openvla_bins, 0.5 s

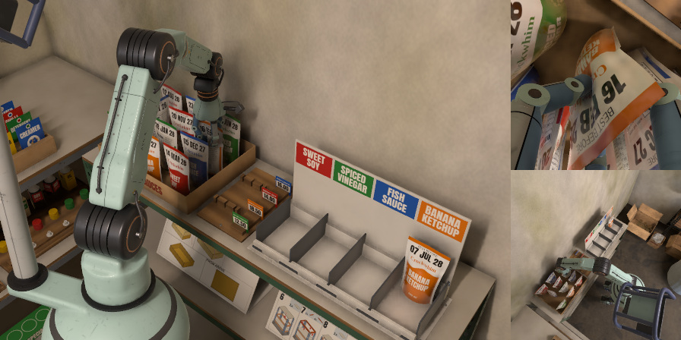R -132 -92 1692, 1 77 63, -63 50 -60, 14, tips 0 -12 147, 14 9 147, -14 8 147. Base. Camera 1146, -1 -77 -64

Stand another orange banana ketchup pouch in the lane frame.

143 98 73 128 130 130 0 128 128 128 128 128 128 128 128 128 128 128 128
